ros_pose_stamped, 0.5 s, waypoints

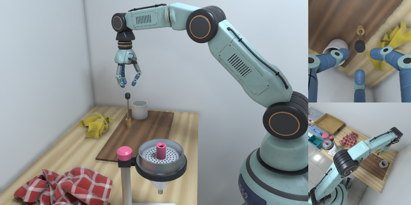R 398 -445 225, -1 1 -100, 96 -29 -1, 38, tips 0 -27 146, 23 13 146, -23 14 147. Base. Camera 519 531 535, -22 -90 -38, -97 24 0
pose: {position: {x: 0.3985, y: -0.4445, z: 0.2246}, orientation: {x: -0.804, y: -0.595, z: 0.001, w: 0.005}}
gripper: {position: 0.0379}
thumb: {thumb_x: 0.0000, thumb_y: -0.0267, thumb_z: 0.1463}
index: {index_x: 0.0234, index_y: 0.0135, index_z: 0.1462}
middle: {middle_x: -0.0233, middle_y: 0.0139, middle_z: 0.1467}
base: {forward: 0.0000, left: 0.0000, turn_left: 0.000}

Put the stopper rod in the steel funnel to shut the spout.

pose: {position: {x: 0.3986, y: -0.4444, z: 0.1776}, orientation: {x: -0.804, y: -0.595, z: 0.001, w: 0.005}}
gripper: {position: 0.0377}
thumb: {thumb_x: 0.0000, thumb_y: -0.0260, thumb_z: 0.1463}
index: {index_x: 0.0235, index_y: 0.0136, index_z: 0.1462}
middle: {middle_x: -0.0227, middle_y: 0.0133, middle_z: 0.1464}
base: {forward: -0.0001, left: 0.0001, turn_left: 0.000}
